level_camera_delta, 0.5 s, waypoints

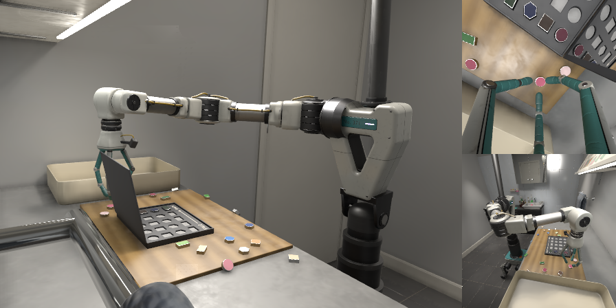R -356 332 1024, 0 100 0, -78 0 -62, 32, tips 0 -22 199, 19 11 199, -19 11 199. Base. Camera 1228, 1 18 98, 100 -4 0

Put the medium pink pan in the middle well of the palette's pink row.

R495535498500500501500t500501500i500500500m500500500 B500500500
